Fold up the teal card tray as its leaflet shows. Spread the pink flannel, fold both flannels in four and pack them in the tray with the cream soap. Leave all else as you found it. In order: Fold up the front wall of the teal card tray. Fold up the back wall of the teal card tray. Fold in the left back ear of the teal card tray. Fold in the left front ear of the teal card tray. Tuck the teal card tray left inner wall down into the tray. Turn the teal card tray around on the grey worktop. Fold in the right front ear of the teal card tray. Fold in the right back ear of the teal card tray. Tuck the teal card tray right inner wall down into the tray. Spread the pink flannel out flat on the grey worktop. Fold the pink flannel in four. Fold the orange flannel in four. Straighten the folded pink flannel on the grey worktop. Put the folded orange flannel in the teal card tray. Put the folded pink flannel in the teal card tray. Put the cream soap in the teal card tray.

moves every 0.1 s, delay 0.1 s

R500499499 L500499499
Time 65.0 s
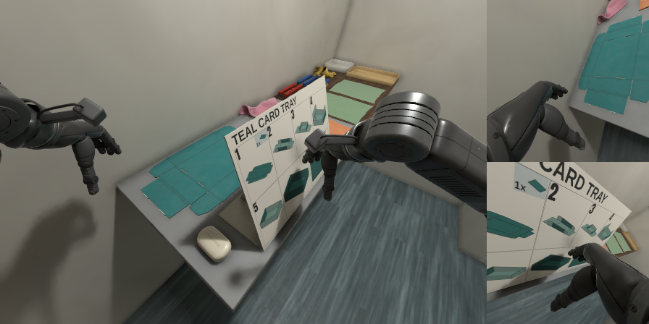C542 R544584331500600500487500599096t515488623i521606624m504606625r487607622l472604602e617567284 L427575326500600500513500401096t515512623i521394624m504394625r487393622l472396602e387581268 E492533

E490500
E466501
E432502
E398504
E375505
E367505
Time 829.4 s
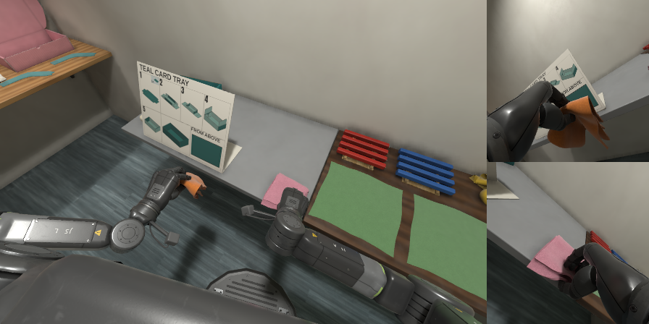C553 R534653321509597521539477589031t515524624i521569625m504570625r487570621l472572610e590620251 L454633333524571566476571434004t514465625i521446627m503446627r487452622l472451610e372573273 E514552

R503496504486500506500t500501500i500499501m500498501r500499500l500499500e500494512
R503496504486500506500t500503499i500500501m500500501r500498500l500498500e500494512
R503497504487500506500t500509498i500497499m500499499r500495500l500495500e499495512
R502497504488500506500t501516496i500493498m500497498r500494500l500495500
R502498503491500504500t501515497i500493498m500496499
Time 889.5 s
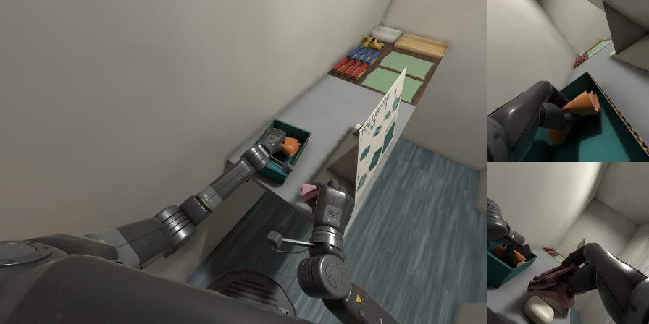C553 R552618315528567569525425562001t512540623i527554626m503559627r487552622l473551609e591625216 L535649383527585545457552427003t518464625i521445627m503447626r488453621l472451610e454622290 E514552

L499506499496500502500
hold
hold
L499501500
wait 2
L500501500495500503500t501465483i498522490m502511494l500499500
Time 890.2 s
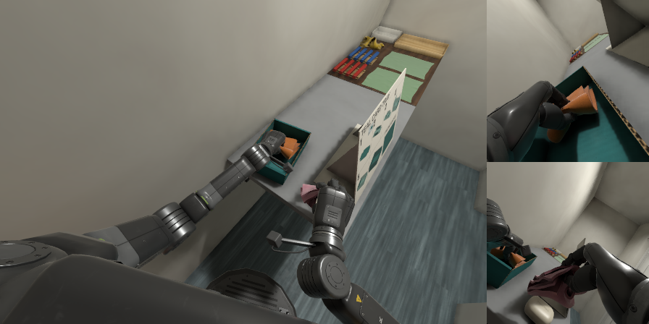C553 R552618315528567569525425562001t512540623i527554626m503559627r487552622l473551609e591625216 L535651383524588541455547424003t518464625i521445627m503447626r488453621l472451610e454622292 E514552

L500501500490500506500t499477491i499514495m502506497r500497500l500496500
L499500500489500507500t497496498i500497500m501496499r500492500l500490500
L499501499490500506500t496497499i499499499m500498499l499493500
L499501498492500504500t496502499i499492499m500493499r500489500l500490500
L499500499493501504500t496497498i500500497m500498499r500496500l500497500
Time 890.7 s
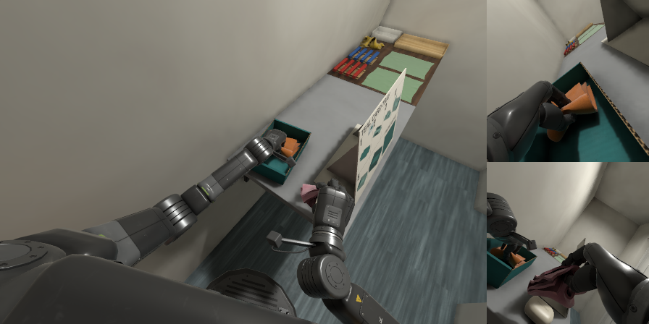C553 R552618315528567569525425562001t512540623i527554626m503559627r487552622l473551609e590625216 L534652382517594530452534419008t517466625i521442627m504443626r488446621l472444610e455618296 E514552

L499500499494501504500t497502498i500496497m501493499r500493500l500493500
L499500499494500504500t498501499i500499498m501497500r500497500l500497500
L499500499494500503500t499508499i499493498m501491500r500492500l500492500
L499500499495500503500m500493500l500495500
L499500499496500502500t500510500i500490499m500489500r500492501l500492500
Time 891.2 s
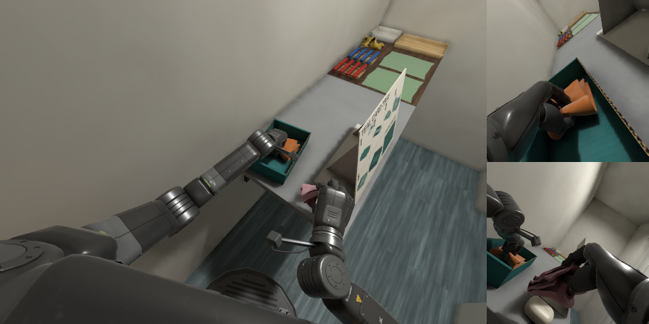C553 R552618315528567569525425562001t512540623i527554626m503559627r487552622l473551609e590625216 L534652381511597519450522416018t514469624i521436624m505436625r488438621l472435610e457615300 E514552

L500499499496500502500t501505501i500492500m500491500r500493501
L499499500496500502500t501505501i500491501m500490500r500491500l500494500
Lt501505501i500491501m500490500r500490500l500494500
L499500500498500501500r500494500
L499500499498500501500t500505500i500494501m499493501r500497500l500495500
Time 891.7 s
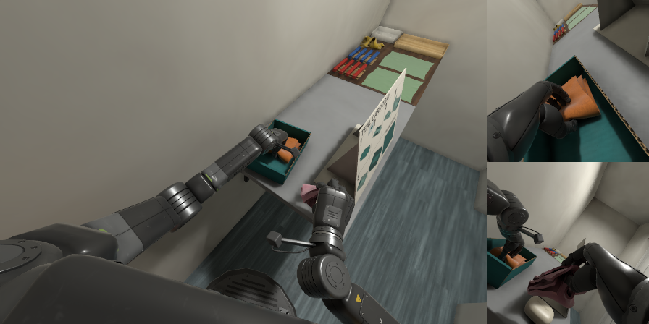C553 R552618315528567569525425562001t512540623i527554626m503559627r487552622l473551609e590625216 L534653380508599513449515415042t515479624i521423624m504422624r488425621l472425610e458614302 E514552

L499500499498500501500t500503500
L499500499498500501500t500505500i500496501m499495501r500497500l500495500
Lm500497501
L499500500499500501500t500505500i500496500m500496500r500495500l500495499
L499500500499500501500m500498500r500497500
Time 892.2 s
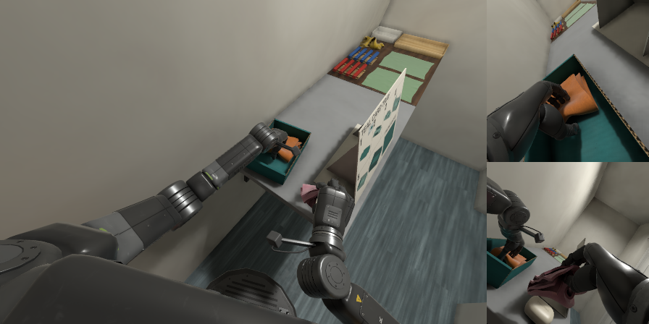C553 R552618315528567569525425562001t512540623i527554626m503559627r487552622l473551609e590625216 L533653380506599510449512415055t515485625i521416625m504415625r487420622l472418610e459613302 E514552

Lt500504500i501496500m500496500r500496500l500496500
L500500499499500500500r500497500l500498500
L500500499499500500500t501504500i501496501m500496500r500496500l500497500
L500500499498500501500t501504500r500496500l501499500
Lt500504500i500496500m500496500r500496500l500496500
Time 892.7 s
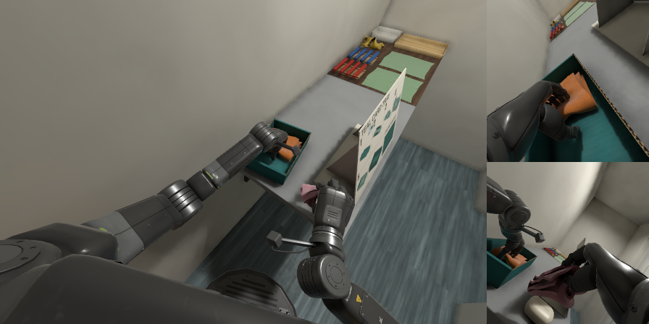C553 R552618315528567569525425562001t512540623i527554626m503559627r487552622l473551609e591625216 L533653379506599509449511415064t515490625i521412625m504412625r487415622l472413609e459613303 E514552

Lt500504500r500495500l500496499
Lt500505500i500495500m501495501r500493500l500495499
L499500500499500500500i500496500r500494500l500497499
Lr500495500
Lm500499500r500499500
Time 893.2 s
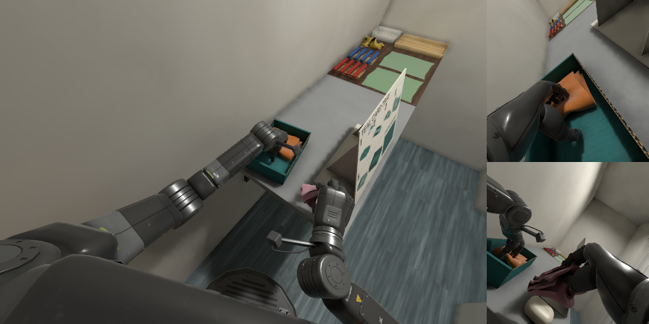C553 R552618315528567569525425562001t512540623i527554626m503559627r487552622l473551609e591625216 L533653379505600508449509415076t515497625i521406626m504406626r487407622l473407608e459612303 E514552

L500500501i499500500r500502500
hold
Li499501500m500501500
hold
Li500501500
Lm500501500
Li500502500
Li500502500m499501500e508505493
Li500502499m499502500e514508488
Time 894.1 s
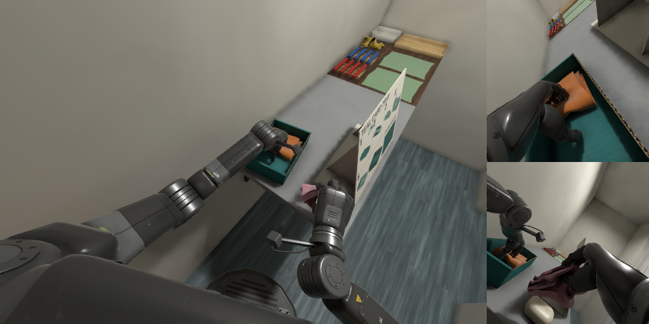C553 R552618315528567569525425562001t512540623i527554626m503559627r487552622l473551609e590625216 L533652379505600507449509414076t515498625i521407626m504407625r487408622l473407608e459612303 E514552

Le517508485
hold
Lm500501500
hold
Li500501501
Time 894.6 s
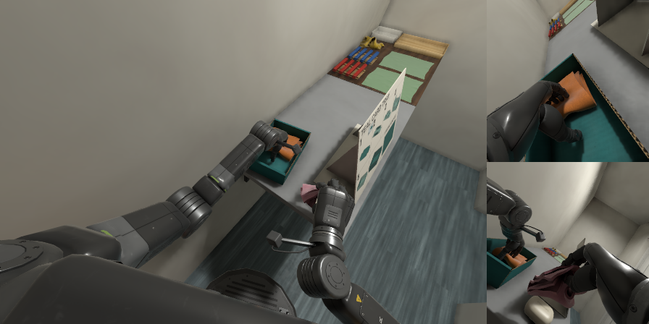C553 R552618315528567569525425562001t512540623i527554626m503559627r487552622l473551609e590625216 L533653379505600507449509414075t515498625i521408624m504408625r487408622l473407608e464614299 E514552

hold
Lm500502500
L499499500
L499497500m501502500
L499493500500500500500
L499486499501500500500e492498506
L499480499502500499500e486496510
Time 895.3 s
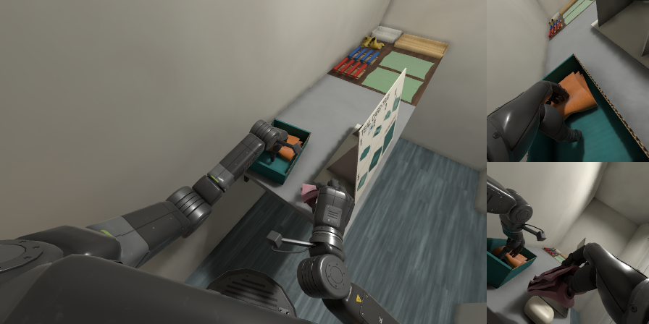C553 R552618315528567569525426562001t512540623i527554626m503559627r487552622l473551609e590625215 L533651379505600507449509414074t515498625i521409625m504409625r487408622l473407608e464614299 E514552

L498477499502500499500i500499500m500499500e484494512
L497475498502500498500e487495509
L495469494504499497500e482496508
L493465489506499496500e474497508
L489467483507499496500e465497507
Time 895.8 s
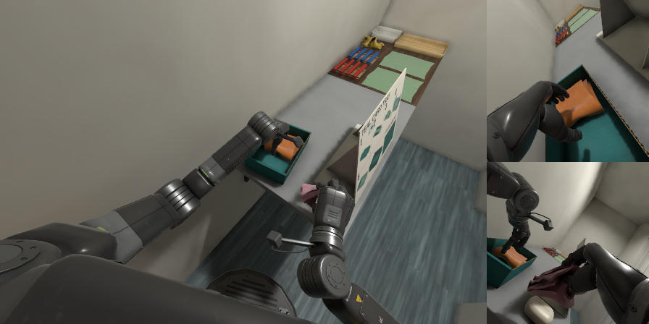C553 R552618315528567569525426562001t512540623i527554626m503559627r487552622l473551609e590625215 L532639378508599513450515415075t515498625i521408625m505409625r487408622l473407608e457613303 E514552

L486473478507499495500t500499500i500502500m499502500r500502500l500501500e462498504
L482484475506499496500t500497500m499501500e463504496
L479494474505500497500t500488500i500506500m500504500r500504500l500502501
L475500472505500497500t500497500i500503500
L473501471505499497500t500493500i500505500m500504500r500504500l499501500
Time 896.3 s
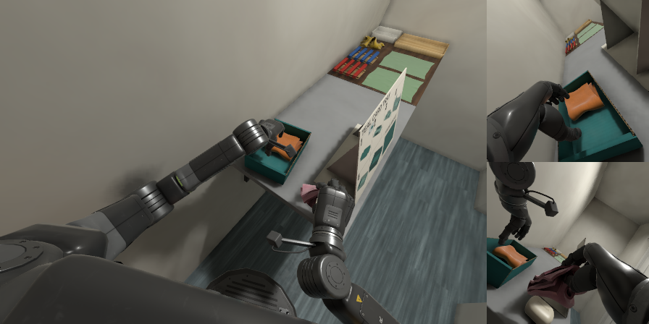C553 R552618315528567569525426562001t512540623i527554626m503559627r487552622l473551609e591625216 L525629367514596524452527417065t515492625i521412625m504411625r487411622l473411609e440613303 E514552

L500499500500500500500t501483498i500511499m500507499
Lt502472496i500516499m500509499
Lt502475495i500513499m500508499
Lt501486497
Lt500496499
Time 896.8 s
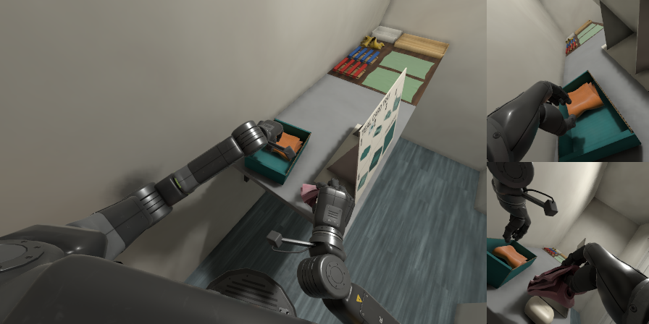C553 R552618315528567569525425562001t512540623i527554626m503559627r487552622l473551609e591625216 L525629367513596524452527416025t517465621i521429624m504422624r487414622l473412609e439614302 E514552

Lt498521504i500492501m500499501r500507500l500507500
Lt498528504i500486501m500494501r500501500l500501500
Lt498525503i500486501m500492501r500499500l500498500
Lr500496500
Lt500505500
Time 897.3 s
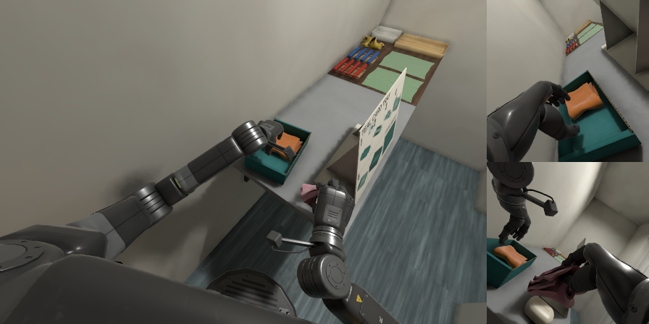C553 R552618315528567569525425562001t512540623i527554626m503559627r487552622l473551609e591625216 L525629367513596524452527416058t515489625i521416626m504416625r487415622l473413609e439614302 E514552

hold
L500500498500501499500
L502502494500502498500
L503504489499504497500e499509489
L504505484499506496500e499514483
L504506479499508494500e498517476
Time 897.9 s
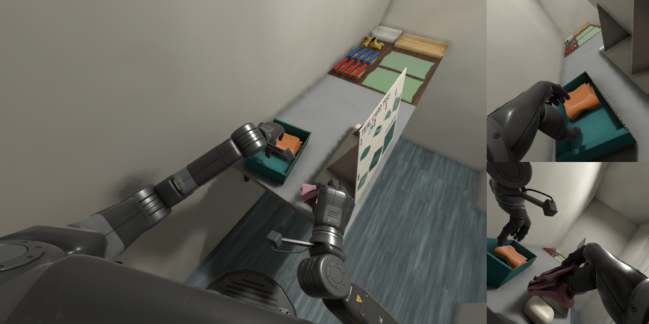C553 R552618315528567569525425562001t512540623i527554626m503559627r487552622l473551609e591625216 L526630365516596523451528418063t515492625i521414626m504414625r487414622l473412609e439615300 E514552

L503506475500509492500e496519470
L501506472500509490500e495522463
L498504470501508489500e494523457
L494502470503507488500e493521452
L488500471505505488500e492519447
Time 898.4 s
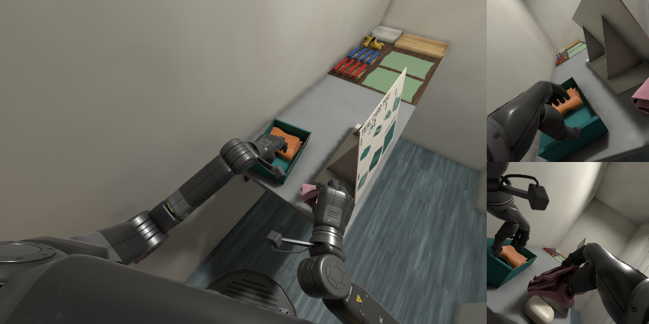C553 R552618315528567569525426562001t512540623i527554626m503559627r487552622l473551609e591625216 L528633353532593520444535425063t515492625i521414626m504414625r487414622l473412609e437625285 E514552

L481499474507503488500e491516443
L474497476508500489500e490513440
L468496479509498490500e490508438
L463495481510495493500e491503439
L459495483510493495500e491499439
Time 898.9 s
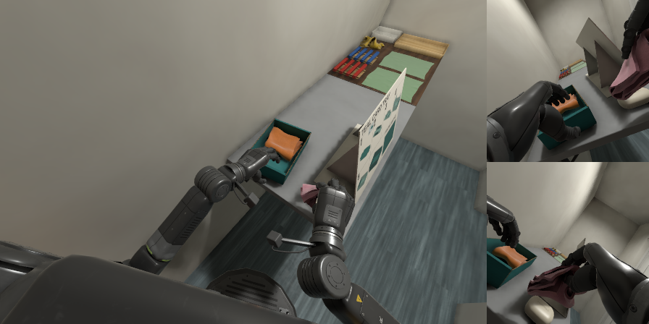C553 R552618315528567569525425562001t512540623i527554626m503559627r487552622l473551609e591625216 L519631341550582529450554433063t515492625i521414626m504414625r487414622l473412609e433632257 E514552

L456494484511491497500e491495441
R500500501 L456494486510491499500e492491446
L457494487510490502500e493488451
L460494489509491503500e494487457
L465494490508492503500e495488464
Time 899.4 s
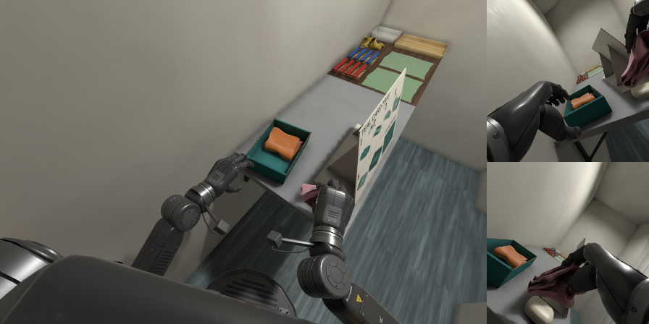C553 R552618315528567569525425562001t512540623i527554626m503559627r487552622l473551609e591625216 L500629334549573547461567437063t515492625i521414626m504414625r487414622l473412609e428629230 E514552

L471495491506493503500e496489471
L477495493504494503500e497490477
L485497496503496503500e499493485
L492498499
hold
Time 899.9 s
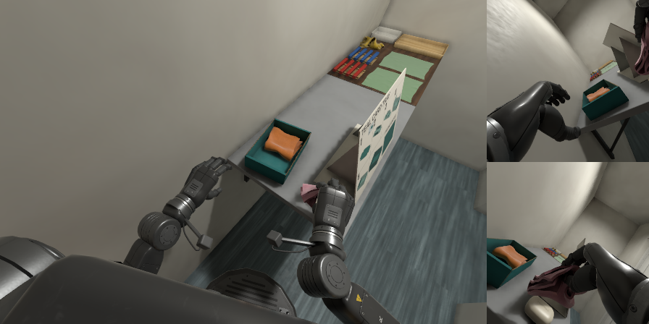C553 R552618315528567569525425562001t512540623i527554626m503559627r487552622l473551609e591625216 L483626329538570561465572440063t515492625i521414626m504414625r487414622l473412609e426624217 E514552

hold
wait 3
L501501501
hold
hold
hold
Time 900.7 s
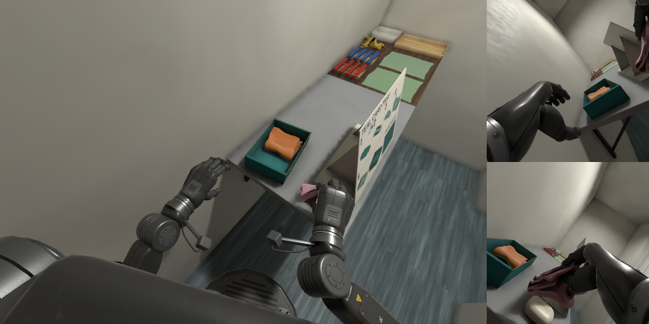C553 R552618315528567569525425562001t512540623i527554626m503559627r487552622l473551609e591625216 L483626329537569562464572440063t515492625i521414626m504414625r487414622l473412609e426624216 E514552

R496497506
R491494512
R486490521500499500500
R483487527
R482486530500498500500
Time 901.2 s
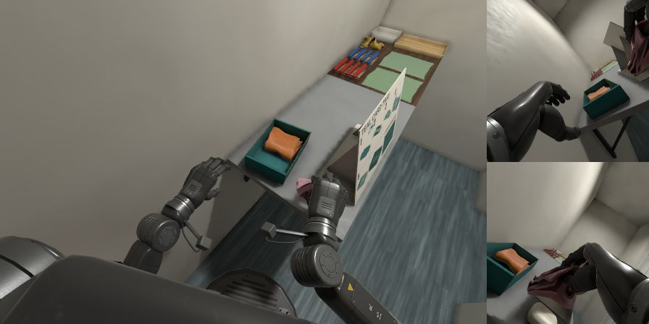C553 R548616320527567569524425562001t512540623i527554626m503559627r487552622l473551609e587627221 L483626329537569562464572440063t515492625i521414626m504414625r487414622l473412609e426624216 E514552

R482487531
R484489531e483502534 L500499501
R485491531500499500500
R487493532
R487495533
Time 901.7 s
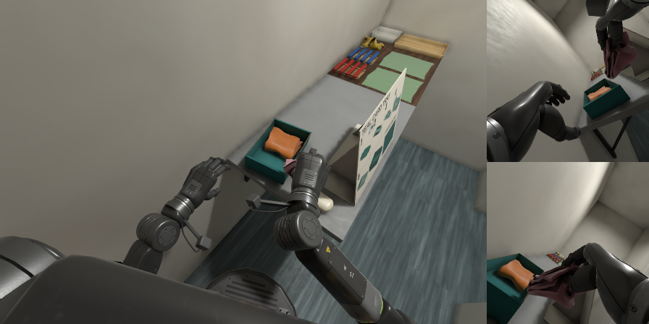C553 R540610335526567570523425563001t512540623i527554626m503559627r487552622l473551609e577629237 L483626329537569562464572440063t515492625i521414626m504414625r487414622l473412609e427624216 E514552

R489496534
R490497534
R492498535e488493528
R493498537500501500500e489491529
R495498538 L501500501
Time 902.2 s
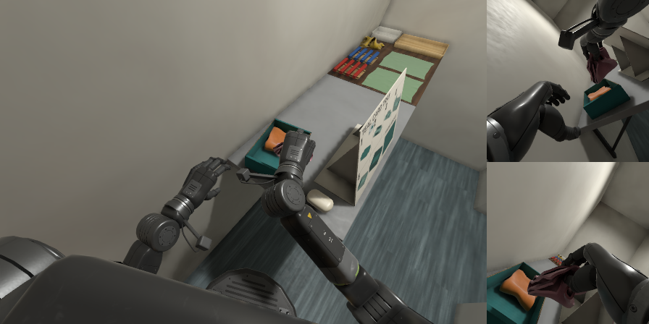C553 R535609351526567570523425563001t512540623i527554626m503559627r487552622l473551609e569628250 L483626329537569562464572440063t515492625i521414626m504414625r487414622l473412609e427624216 E514552

R496498539501501500500
R498499538
R501499537501501500500
R504499535
R507499534e498487521
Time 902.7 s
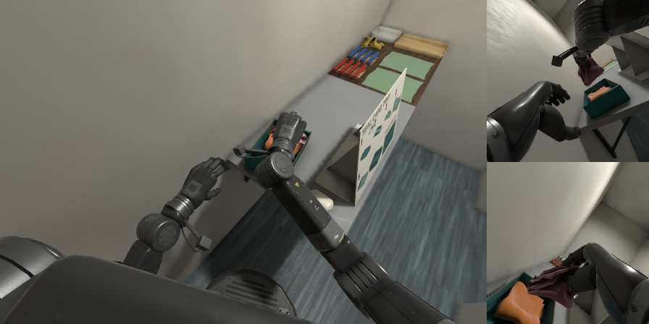C553 R533608368528566570524425562001t512540623i527554626m503559627r487552622l473551609e564623263 L483626329537569562464572440063t515492625i521414626m504414625r487414622l473412609e427624216 E514552

R510499533e501486520
R512500533501500500500e501486520
R514500533e501486519
R515500533501500500500e501485519
R517499534
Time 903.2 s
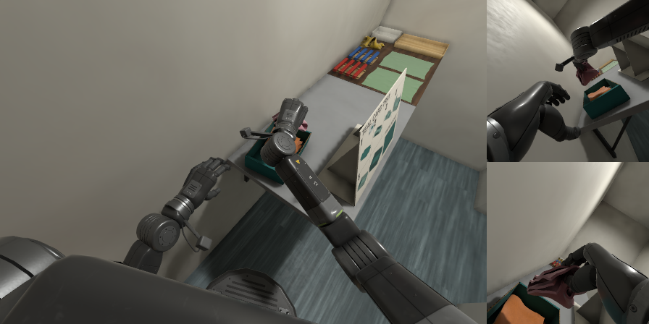C553 R538608386528565570524424561001t512540623i527554626m503559627r487552622l473551609e563616273 L483626329537569562464572440063t515492625i521414626m504414625r487414622l473412609e426624216 E514552

R518499533501500500500
R518500532e503481519
R518501531e508477521
R519503530r500497499e507476521
R520505529e505476520
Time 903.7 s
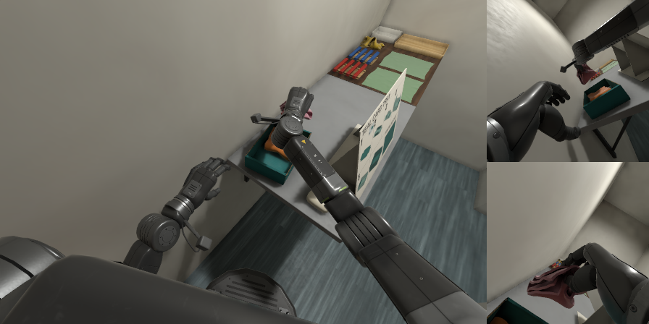C553 R546609402528564571524424560001t512540623i527554626m503559627r487552622l473551609e564607282 L483626329537569562464572440063t515492625i521414626m504414625r487414622l473412609e426624216 E514552

R516505524e503478517
R512503517e501483512
R507501509
hold
hold
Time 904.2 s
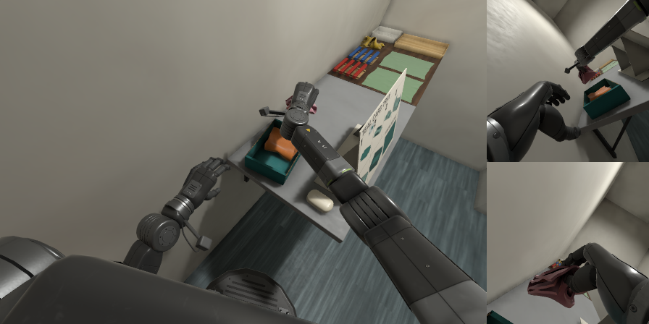C553 R552611411528565571524424560001t512540623i527554626m503559627r487552622l473551609e565598289 L483626329537569562464572440063t515492625i521414626m504414625r487414622l473412609e426624216 E514552

hold
R501499499
hold
hold
hold
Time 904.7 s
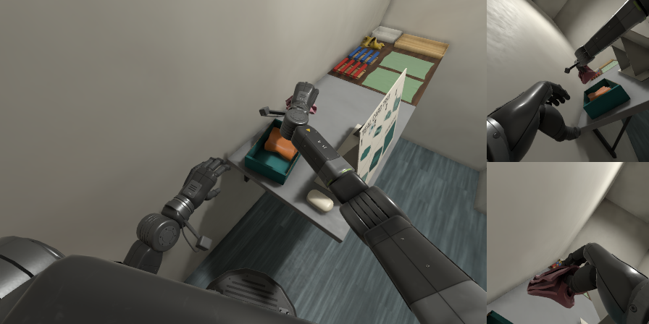C553 R552611411528565571524424560001t512540623i527554626m503559627r487552622l473551609e565598289 L483626329537569562464572440063t515492625i521414626m504414625r487414622l473412609e426624216 E514552

hold
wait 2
R500503500
R500508500e501498502
R499513500e501497502
R500516499499500500500e500498503
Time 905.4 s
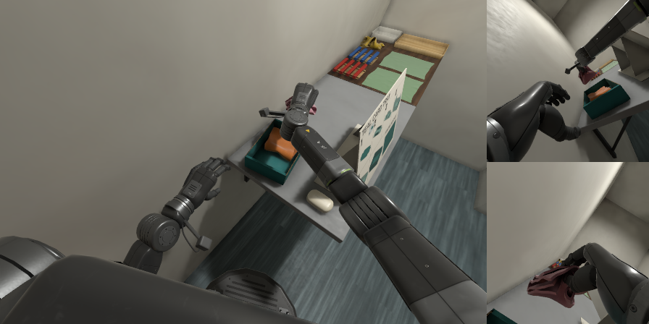C553 R552613411528565571524424560001t512540623i527554626m503559627r487552622l473551609e565598290 L483626329537570562464572440063t515492625i521414626m504414625r487414622l473412609e426624216 E514552

R499517499e499498501
R498517498e499498502
R498516497e499498501
R498516496499500501500e499499500
R497514494e501500500
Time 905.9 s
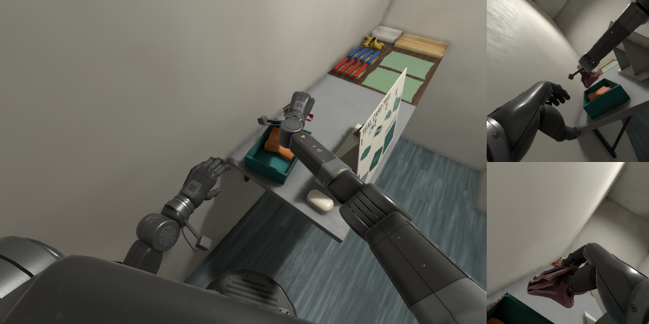C553 R551621410528565571524424561001t512540623i527554626m503559627r487552622l473551609e565596290 L483626329537569562464572440063t515492625i521414626m504414625r487414622l473412609e426624216 E514552

R496514492e502503498
R495513489499500500500
R494513487
R493512486499500500500
R492511486499500500500
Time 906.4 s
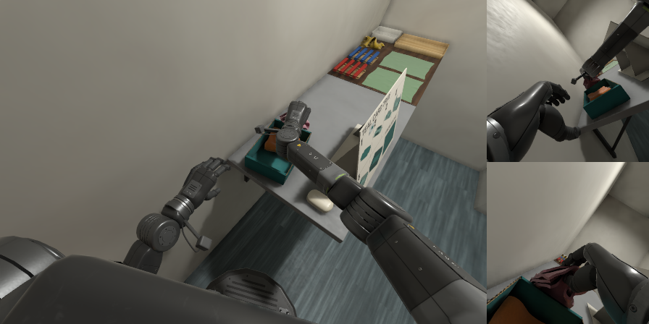C553 R549628406527566570524425562001t512540623i527554626m503559627r487551622l473551609e566599289 L483626329537570562464572440063t515492625i521414626m504414625r487414622l473412609e426624216 E514552

R492509486
R492508487499500501500
R492507487498501501500
R492507486
R492506485
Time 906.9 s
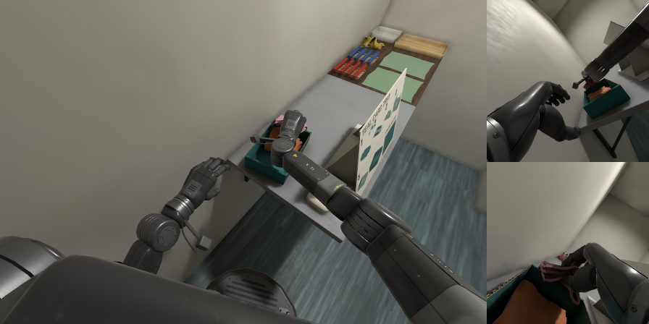C553 R545632400527567569525426563001t512540623i527554626m503559627r487552622l473551609e567603285 L483626329537569562464572440063t515492625i521414626m504414625r487414622l473412609e426624216 E514552

R492507485499500501500
R491506485498500501500
R491506486
R492506485498500501500
R492507486497500501500
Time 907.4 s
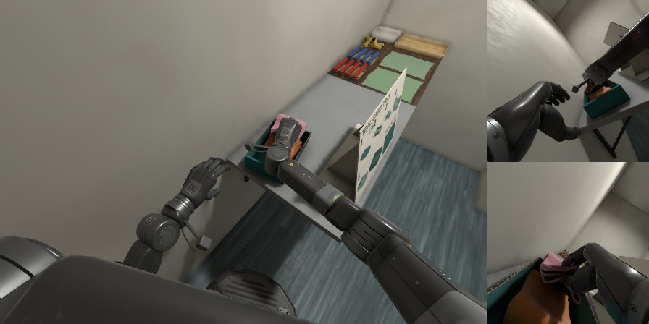C553 R540636392527570567526428565001t512540623i527554626m503559627r487551622l473551609e568608281 L483626329537569562464572440063t515492625i521414626m504414625r487414622l473412609e426624216 E514552

R494506488
R495504492498500501500
R498501496e503500500
hold
R501500500
